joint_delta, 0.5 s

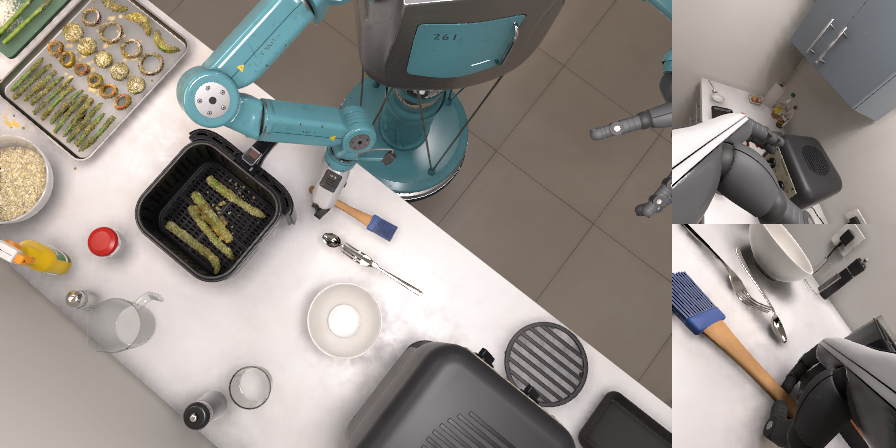R joints 90 55 -124 134 32 -92 125, 363 -291 -3, -6 -9 -99, 82 -57 0, 4, tips 18 32 106, 18 60 108, 6 44 68. L joints 99 35 -41 118 60 -92 139, 483 81 520, 45 -86 -26, -82 -51 25, 96, tips 15 12 123, 21 -106 124, 4 -106 125. Torso joints 362. Camera 639 -305 1221, -18 2 -98, 10 99 0

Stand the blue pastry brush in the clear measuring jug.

R508490508501526482490496t500502499i501496498m500501496
